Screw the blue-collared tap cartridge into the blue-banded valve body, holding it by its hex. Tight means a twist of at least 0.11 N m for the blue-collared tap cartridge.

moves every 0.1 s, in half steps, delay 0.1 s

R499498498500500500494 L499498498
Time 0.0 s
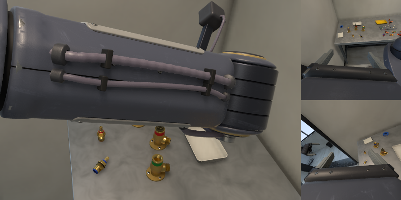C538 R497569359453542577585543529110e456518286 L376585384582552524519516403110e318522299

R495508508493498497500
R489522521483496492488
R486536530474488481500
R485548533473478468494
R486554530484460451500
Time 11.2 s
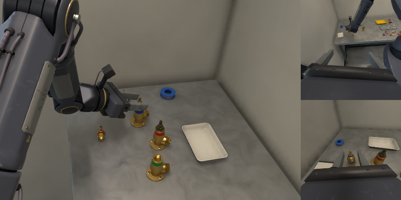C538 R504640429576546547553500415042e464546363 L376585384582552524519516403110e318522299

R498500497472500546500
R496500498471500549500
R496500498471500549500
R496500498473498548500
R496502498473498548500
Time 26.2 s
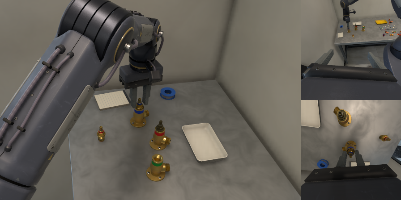C538 R502643429500600500422500438027e485553359 L376585384582552524519516403110e318522299

R498498497500382500500
R498498497500384500500
R499498498500382500500
R499498498500384500500
R499498498500396500500
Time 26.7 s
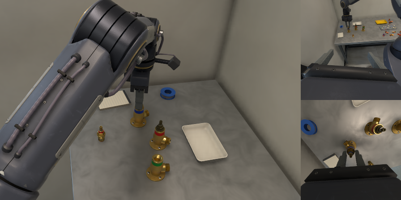C538 R502643429500600500516500401027e490555357 L376585384582552524519516403110e318522299

R498498497500412500500
R499498498500450500500
R499498498500480500500
hold
R499498498500500500473
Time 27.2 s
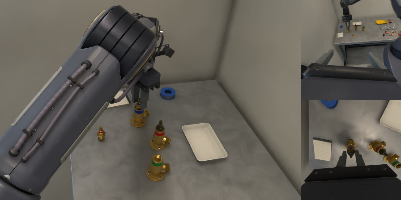C538 R502643428501600499563499422027e492556356 L376585384582552524519516403110e318522299

hold
hold
hold
hold
hold
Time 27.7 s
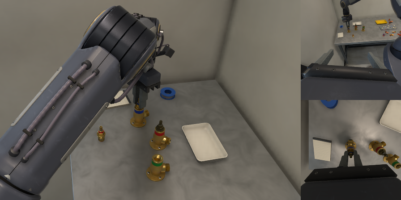C538 R502643428501600499563499422016e492556356 L376585384582552524519516403110e318522299

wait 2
R498498497500534500500
R498498497500572500500
R498498497500598500500
R499498498502608499500
R499498498502616499500
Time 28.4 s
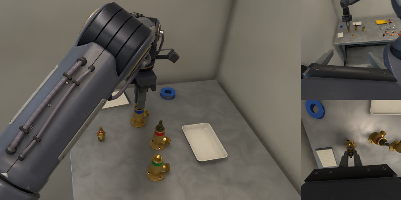C538 R502643428500600499516499401016e489554357 L376585384582552524519516403110e318522299

R499498498502618499500
R499498498500618500500
R499498498500614500500
R499498498502614499500
R499498498500614500500
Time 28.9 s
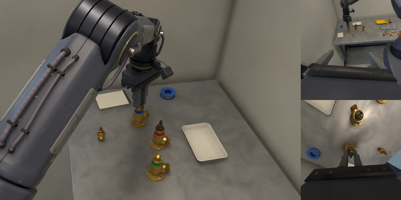C538 R502643428500600499422500437016e484552359 L376585384582552524519516403110e318522299

R499498498500616500500
R499498498499618498500
R499498498499618498500
R499498498502616499500
R499498498502614499500
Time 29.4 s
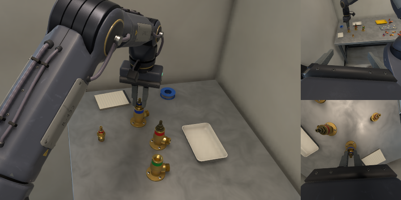C538 R502643428500600499407500536016e478551362 L376585384582552524519516403110e318522299

R499498498499616498500
R499498498499616498500
R499498498500614500500
R499498498502616499500
R499498498501618497500
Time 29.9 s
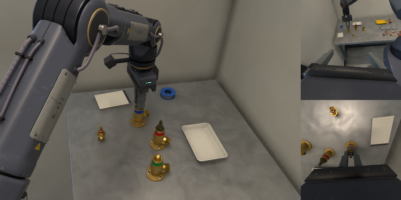C538 R502643428500600499484500599016e472551364 L376585384582552524519516403110e318522299

R499498498500618500500
R499498498500614500500
R499498498500616500500
R499498498500616500500
R499498498499604498500
